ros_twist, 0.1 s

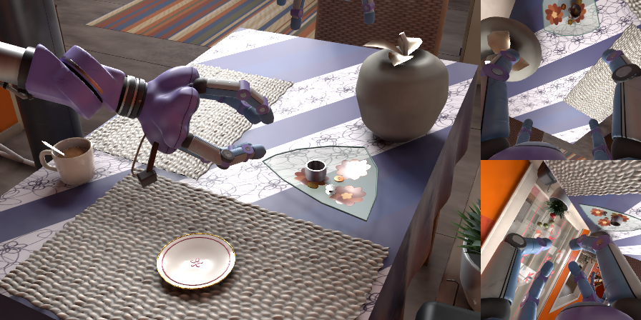R 656 -499 260, 86 30 -42, -22 95 23, 54, tips 0 -39 179, 35 0 179, 0 36 179, -36 0 179. L 737 -24 302, 0 0 -100, -46 -89 0, 195, tips 0 110 179, 110 0 179, 0 -110 179, -110 0 179. Camera 789 -1245 714, -17 81 -56, 98 18 -4

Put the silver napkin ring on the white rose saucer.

right_twist: {linear: {x: 0.005, y: 0.021, z: -0.003}, angular: {x: -0.13, y: -0.26, z: -0.06}}
right_gripper: {position: 0.046}
right_thumb: {thumb_x: 0.000, thumb_y: 0.055, thumb_z: -0.024}
right_index: {index_x: -0.090, index_y: 0.000, index_z: -0.036}
right_middle: {middle_x: 0.000, middle_y: -0.090, middle_z: -0.036}
right_ring: {ring_x: 0.090, ring_y: 0.000, ring_z: -0.036}
left_twist: {linear: {x: 0.000, y: 0.000, z: 0.000}, angular: {x: 0.00, y: 0.00, z: 0.00}}
left_gripper: {position: 0.195}
left_thumb: {thumb_x: 0.000, thumb_y: 0.000, thumb_z: 0.000}
left_index: {index_x: 0.000, index_y: 0.000, index_z: 0.000}
left_middle: {middle_x: 0.000, middle_y: 0.000, middle_z: 0.000}
left_ring: {ring_x: 0.000, ring_y: 0.000, ring_z: 0.000}
